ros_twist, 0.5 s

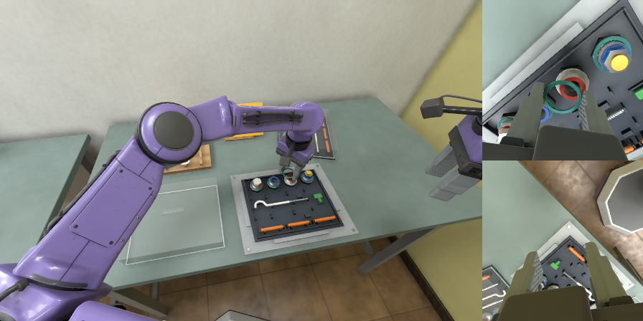R 440 -300 1109, 0 0 -100, -98 20 0, 50. L 573 -41 910, 0 1 -100, -47 -88 0, 41. Base. Camera 127 16 1433, 65 15 -74, 22 -98 0

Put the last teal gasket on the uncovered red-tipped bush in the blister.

right_twist: {linear: {x: 0.000, y: 0.000, z: 0.000}, angular: {x: 0.00, y: 0.00, z: 0.00}}
right_gripper: {position: 0.050}
left_twist: {linear: {x: 0.000, y: -0.006, z: -0.008}, angular: {x: 0.00, y: 0.00, z: -0.01}}
left_gripper: {position: 0.038}
cmd_vel: {linear: {x: 0.000, y: 0.000}, angular: {z: 0.000}}
